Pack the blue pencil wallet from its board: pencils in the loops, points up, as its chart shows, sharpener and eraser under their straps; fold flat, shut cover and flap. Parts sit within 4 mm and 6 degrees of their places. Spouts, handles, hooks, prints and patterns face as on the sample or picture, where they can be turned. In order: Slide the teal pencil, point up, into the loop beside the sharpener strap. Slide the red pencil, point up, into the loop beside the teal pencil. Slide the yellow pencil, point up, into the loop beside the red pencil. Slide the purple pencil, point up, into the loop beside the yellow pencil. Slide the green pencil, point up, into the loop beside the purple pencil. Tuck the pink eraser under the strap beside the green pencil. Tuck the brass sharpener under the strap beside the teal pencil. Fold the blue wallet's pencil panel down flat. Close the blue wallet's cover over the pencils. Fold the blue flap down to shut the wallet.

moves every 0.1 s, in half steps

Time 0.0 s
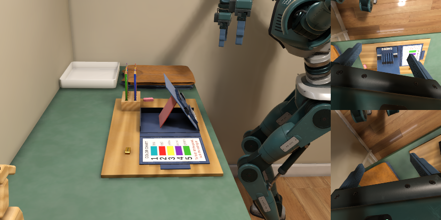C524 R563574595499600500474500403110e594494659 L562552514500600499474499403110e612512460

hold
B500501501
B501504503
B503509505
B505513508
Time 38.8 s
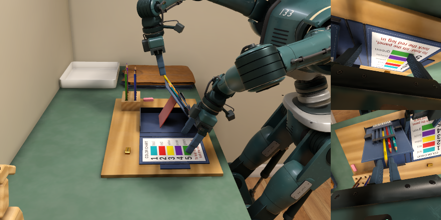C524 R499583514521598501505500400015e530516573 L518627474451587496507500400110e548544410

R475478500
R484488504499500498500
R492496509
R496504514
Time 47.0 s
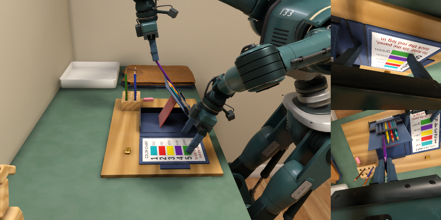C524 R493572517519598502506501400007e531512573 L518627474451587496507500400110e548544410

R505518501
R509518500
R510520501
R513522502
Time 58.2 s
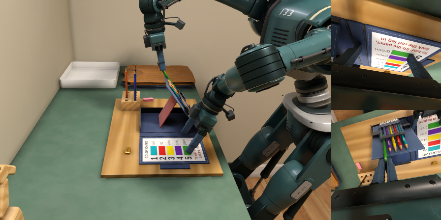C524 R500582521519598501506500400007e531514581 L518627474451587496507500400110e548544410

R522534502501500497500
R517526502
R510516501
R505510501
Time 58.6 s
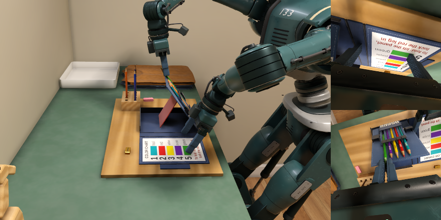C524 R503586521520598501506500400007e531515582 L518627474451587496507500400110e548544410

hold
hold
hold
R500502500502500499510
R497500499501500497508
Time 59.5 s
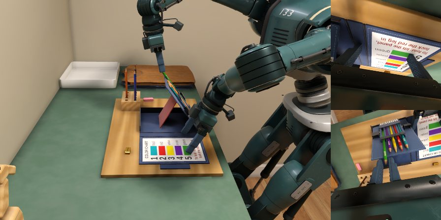C524 R498581521522598501505500400015e530515580 L518627474451587496507500400110e548544410

R473478501
R482488505
R492496509
R498502513
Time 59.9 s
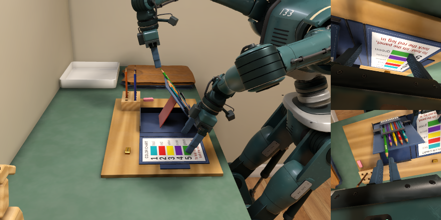C524 R495579523523597501505500400015e530515578 L518627474451587496507500400110e548544410

R506512510
R512520505
R514526501500500504500
R517530502500500509500
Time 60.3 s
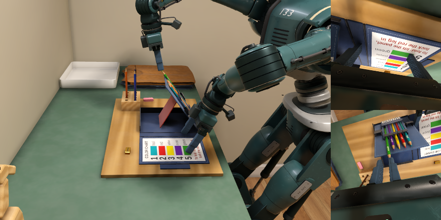C524 R498582524520598501505500400015e531516582 L518627474451587496507500400110e548544410

R515530503500500521500e511480524
R511526503500500532500
R508524502499500535500
R508524502499500535500
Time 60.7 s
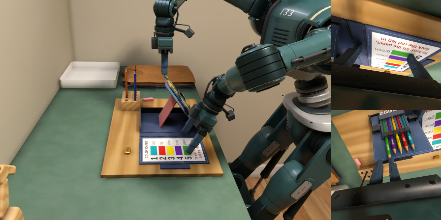C524 R501586524497600499506500400015e534510587 L518627474451587496507500400110e548544410

R508524502500500532500
R509524504500502525500
R508522502500502516500
R505520501500500509500
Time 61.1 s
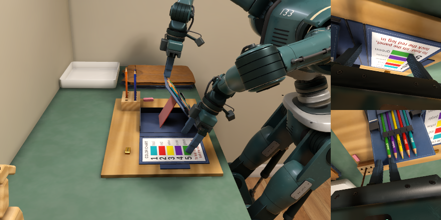C524 R503588524480598498505499400015e536505590 L518627474451587496507500400110e548544410

hold
hold
R504506502501500497516
R505500504
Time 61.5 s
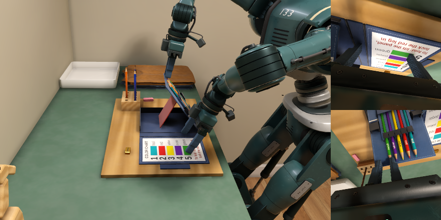C524 R504588524479598498505499400019e537505590 L518627474451587496507500400110e548544410

R507488512
R508480526500498500500
R507488549501496502500e523486544
R503502570501496502500
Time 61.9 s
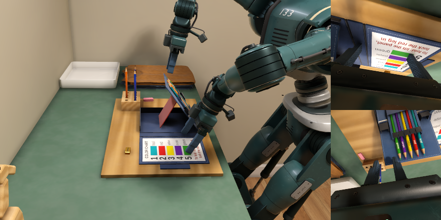C524 R506585532479598498507500400031e540503596 L518627474451587496507500400110e548544410

R494520586501496502500
R484538594499494503500e524540583
R472554588499494503500e517562578
R461566577501494502500e510576566
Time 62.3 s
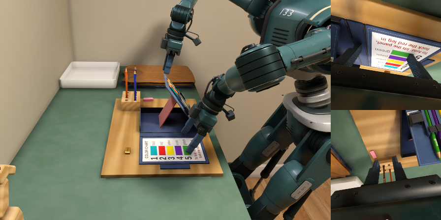C524 R501594551477597497512499401031e545511613 L518627474451587496507500400110e548544410

R452574566501494502500e503568542
R447578553499494503500e497554520
R447576540499496503500e493558511
R450568529499496503500e488558502
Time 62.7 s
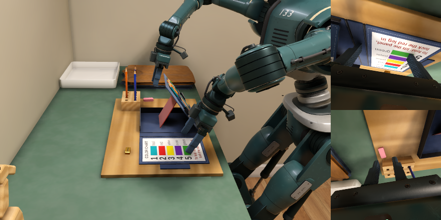C524 R491611562476597496516499401031e545525619 L518627474451587496507500400110e548544410

R462550517
R474532508501498502500
R488516502
hold
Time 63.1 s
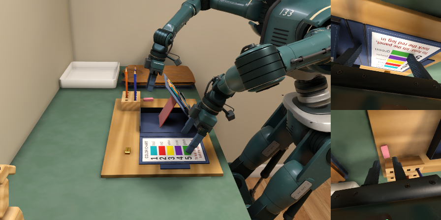C524 R486617564475597496517500401031e543531618 L518627474451587496507500400110e548544410

hold
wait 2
R500510500
R503520498
R506534499500498500500
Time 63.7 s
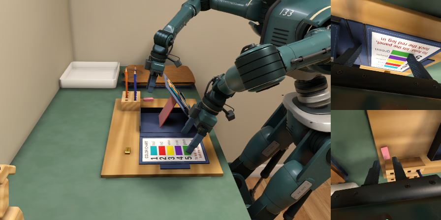C524 R486618564475597496517500401031e542531618 L518627474451587496507500400110e548544410

R506540499
R504536500
R503528501
R500520500
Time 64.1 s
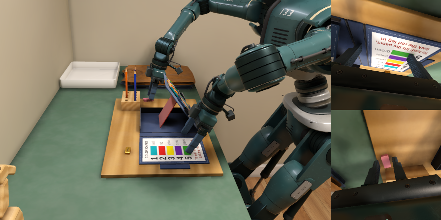C524 R488626564475597495518500402031e541535617 L518627474451587496507500400110e548544410

R500512500
R499506498
hold
hold
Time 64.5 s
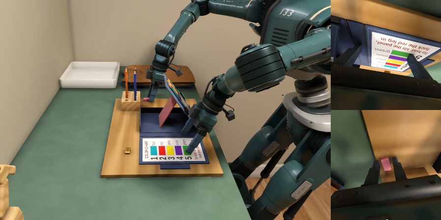C524 R488628564475597495518500402031e541536617 L518627474451587496507500400110e548544410

R498500501
R498500501500500500478
hold
hold
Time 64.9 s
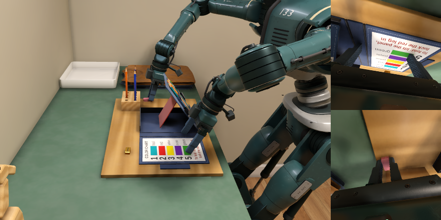C524 R488627564475597495518500402017e541536617 L518627474451587496507500400110e548544410

hold
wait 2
R499500498500500500493
R499498498
R500492500
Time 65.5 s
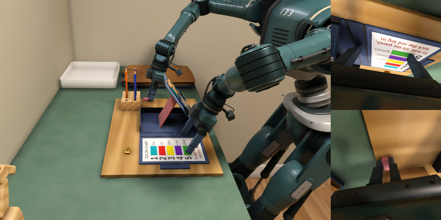C524 R488627564475597495518500402015e541536617 L518627474451587496507500400110e548544410

R500480500500502500500
R499470498498508501500
R502460496493522504500
R509456495488536507500
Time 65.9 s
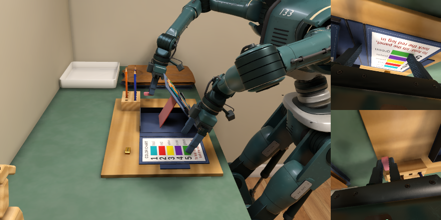C524 R488619564472596495506496400015e543533619 L518627474451587496507500400110e548544410

R514456492484552509500
R515458487478564510500e517486518
R517460486474570510500
R516462484472570511500
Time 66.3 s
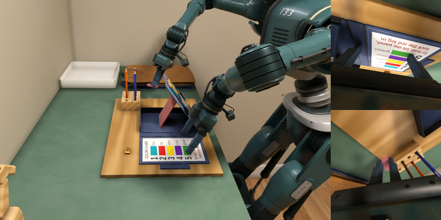C524 R492610561462592494461478410015e547530624 L518627474451587496507500400110e548544410

R517464481470570512500
R519466480467570512500
R518468478465568511500
R518472478465566511500
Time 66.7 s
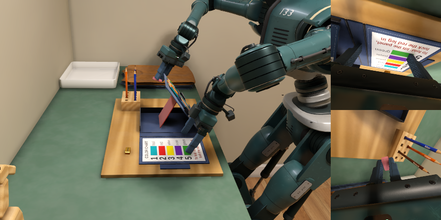C524 R497602556451587494427455449015e549532626 L518627474451587496507500400110e548544410

R518474476463566512500e497508499
R519474473459564512500
R518476471456562511500
R518478471456562511500
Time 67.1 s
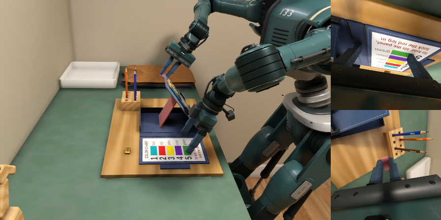C524 R501597551442581494419441496015e549535626 L518627474451587496507500400110e548544410

R519480469454560512500
R518482467451560512500
R519484464450558510500
R519486461450556513500e472530467
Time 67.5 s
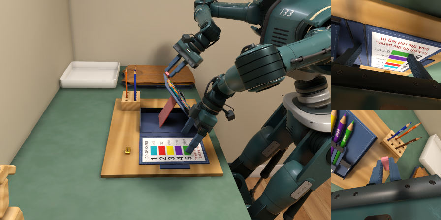C524 R506592543431572494438446557015e544542621 L518627474451587496507500400110e548544410

R519488461448554514500e473536465
R518490460445552513500e474542458
R520492459444550511500
R519494457444548511500e474542446
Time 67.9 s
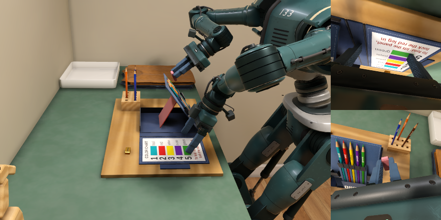C524 R510590534423563494471473592015e539551612 L518627474451587496507500400110e548544410

R517502461449542511500e474522446
R513510467457534509500e476504449
R506518478472522504500e482496464
R501524490488512502500e487492477
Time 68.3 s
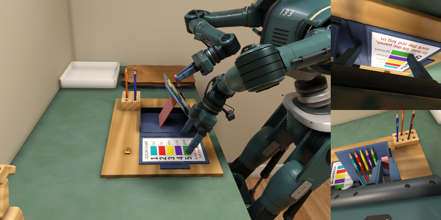C524 R513592528418558495492497600015e534553602 L518627474451587496507500400110e548544410

R498522497494504501500e494490490
R497516499e497488495
hold
R499504498
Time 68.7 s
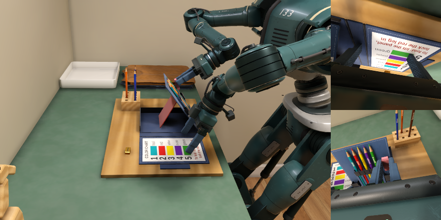C524 R513595528418557495494500600015e533551600 L518627474451587496507500400110e548544410

hold
hold
R499508498502500499500e497496495
R500514496e495494487
R500514496e496494484
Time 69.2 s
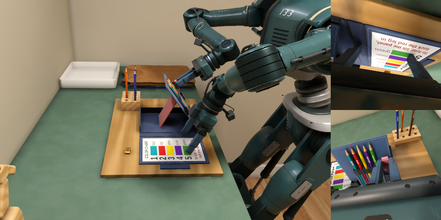C524 R513597528418557495494500600015e532551599 L518627474451587496507500400110e548544410

R499512498e495488491
R500512500500500500500e496488489
R503514501e496490489
R504514500e496492489
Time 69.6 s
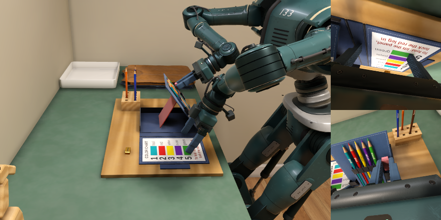C524 R513599527418557495494499600015e531548597 L518627474451587496507500400110e548544410

R504514500e497496490
R503514501e498494488
R503512501e496490493
Re498494497
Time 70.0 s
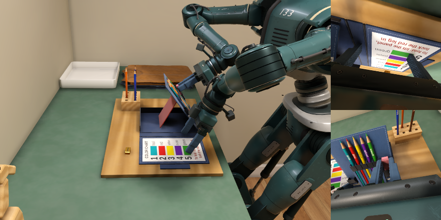C524 R515601527418557495494500600015e530546595 L518627474451587496507500400110e548544410

hold
hold
R497502499
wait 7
R497502499500500500510
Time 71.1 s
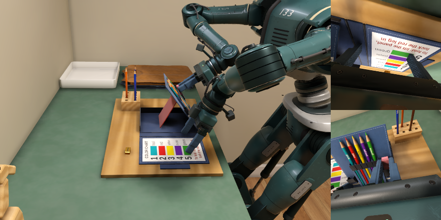C524 R515601527418557496494499600015e530546594 L518627474451587496507500400110e548544410

R497502499500500500508
hold
R500500500
hold
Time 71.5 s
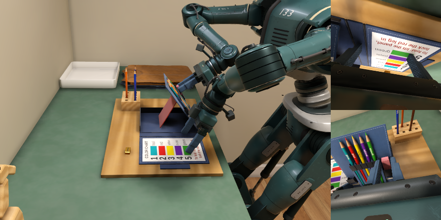C524 R515601527418557496494499600023e530546595 L518627474451587496507500400110e548544410

hold
hold
R498492501501500493500
R500484504500500488500
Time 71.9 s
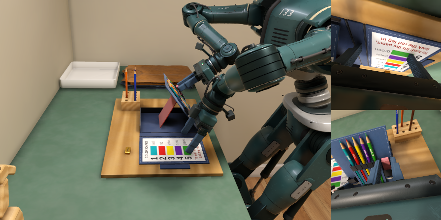C524 R515600528420560496494500600023e530545595 L518627474451587496507500400110e548544410

R499480510
R494482513
R490490515
R490498515
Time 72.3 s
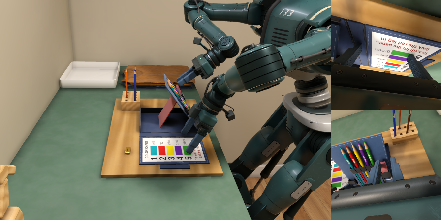C524 R514597531421561496494500600023e532542600 L518627474451587496507500400110e548544410

R487504510
R483504503
R483498498
R483492498
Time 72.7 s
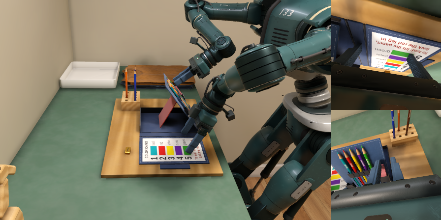C524 R511596531421561496494500600023e533542602 L518627474451587496507500400110e548544410

R483496498
R486504499
R495510499
R502514499
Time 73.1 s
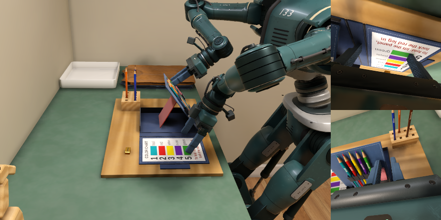C524 R509597531421561496494500600023e533541603 L518627474451587496507500400110e548544410

R507516501e498504492
R510516501
R512518500
R512518500
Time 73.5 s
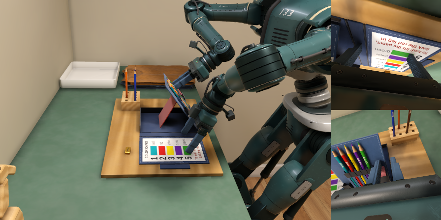C524 R511600531421561496494500600023e532543602 L518627474451587496507500400110e548544410

R509516500
R507514501
hold
hold
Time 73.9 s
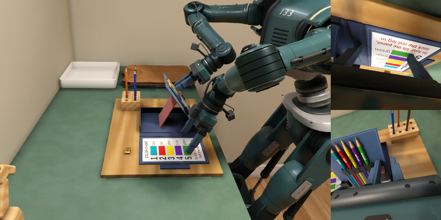C524 R512602532421561496494500600023e532545601 L518627474451587496507500400110e548544410

R502504499501500497476 L501512497500500496460
R504500500 L501506497500500496460
R507494501 L501496497499500498460
R513484502502498496500 L494482494496506498460
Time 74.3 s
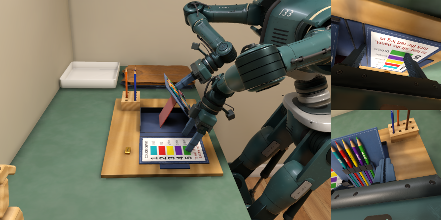C524 R513601532421562496494500600000e532545601 L519626474453588496506499400087e549544410

R516476504502494492500 L487470489491512496460
R514480508502486483500 L476472482483522491460
R510492513503478473500 L464480477479532487460
R503504517507470464500e539454568 L455486473475540484464e500476504
